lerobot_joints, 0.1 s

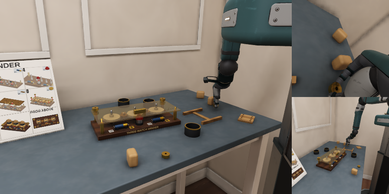R joints 87 78 96 -31 0, 101 -530 31, 0 0 -100, 5 -100 0, 10, tips 15 28 124, 15 62 125, 7 43 66. Torso joints 907. Base. Camera 197 525 385, 23 -92 -31, -97 -25 1
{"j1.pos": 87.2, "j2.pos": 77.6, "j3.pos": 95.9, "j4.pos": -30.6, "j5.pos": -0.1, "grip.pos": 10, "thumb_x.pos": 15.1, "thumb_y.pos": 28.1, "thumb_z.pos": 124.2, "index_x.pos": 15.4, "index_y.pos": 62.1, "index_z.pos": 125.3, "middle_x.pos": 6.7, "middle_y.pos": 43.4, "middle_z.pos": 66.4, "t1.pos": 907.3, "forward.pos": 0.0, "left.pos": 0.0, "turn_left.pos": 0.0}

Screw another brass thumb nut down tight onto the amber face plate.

{"j1.pos": 85.3, "j2.pos": 72.0, "j3.pos": 101.0, "j4.pos": -30.1, "j5.pos": 0.2, "grip.pos": 0, "thumb_x.pos": 15.9, "thumb_y.pos": 39.3, "thumb_z.pos": 121.5, "index_x.pos": 17.1, "index_y.pos": 51.1, "index_z.pos": 122.1, "middle_x.pos": 6.6, "middle_y.pos": 43.4, "middle_z.pos": 63.8, "t1.pos": 907.4, "forward.pos": 0.0, "left.pos": 0.0, "turn_left.pos": 0.0}
